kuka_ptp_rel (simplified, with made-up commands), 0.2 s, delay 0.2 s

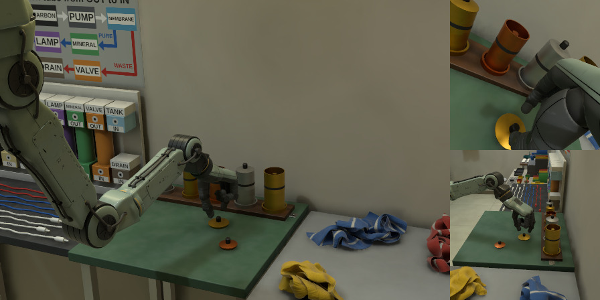R joints -4 19 88 -4 -68 6, 715 50 52, 4 0 -100, 100 -3 4, 19, tips 20 30 148, 20 83 150, 8 52 89, -13 48 79. Torso joints 672. Base. Camera -595 -1107 895, 71 61 -36, 64 -77 -4

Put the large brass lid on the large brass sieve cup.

PTP_REL {A1 0.04, A2 -0.19, A3 -1.29, A4 -0.02, A5 1.48, A6 0.05}
GRIP(13.0)
SET_thumb({thumb_x 0.0, thumb_y 1.5, thumb_z 0.0})
SET_index({index_x 0.5, index_y -1.5, index_z 0.0})
